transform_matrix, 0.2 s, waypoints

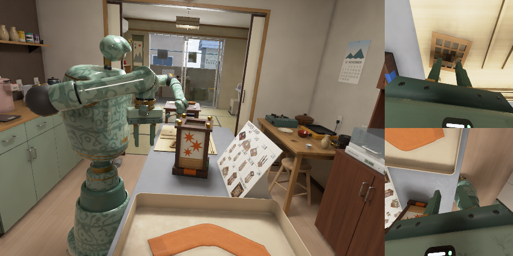R 419 -418 1120, 0 0 -100, -86 -51 0, 40. L 417 236 921, 0 -1 -100, 4 100 -1, 32. Base. Camera 669 -1091 1405, -12 95 -30, 99 15 7
right matrix: 0.513 -0.858 0.000 0.419 -0.858 -0.513 0.001 -0.418 -0.001 0.000 -1.000 1.120; gripper: 0.040
left matrix: -0.999 0.038 -0.002 0.417 0.038 0.999 -0.007 0.236 0.001 -0.008 -1.000 0.921; gripper: 0.032
base: 0.000 0.000 0.000

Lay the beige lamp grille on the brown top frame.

right matrix: 0.513 -0.858 -0.001 0.419 -0.858 -0.513 -0.007 -0.418 0.005 0.005 -1.000 1.121
left matrix: -1.000 0.030 -0.003 0.419 0.030 0.999 -0.011 0.235 0.002 -0.011 -1.000 0.895
